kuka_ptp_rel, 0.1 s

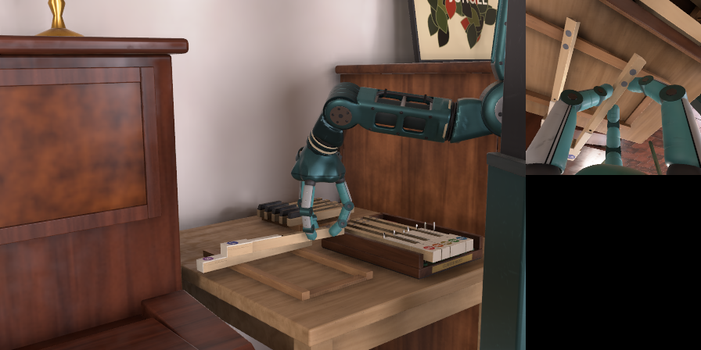R joints -70 -4 102 -26 -69 -134, 230 299 76, -2 2 -100, -88 -48 1, 28, tips 0 -9 152, 25 14 152, -25 14 152. Torso joints 811. Base. Camera -845 481 371, 98 -7 -17, -8 -100 -2

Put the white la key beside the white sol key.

PTP_REL {A1 1.91, A2 -0.07, A3 1.60, A4 -0.37, A5 -4.24, A6 6.45}
GRIP(12.7)
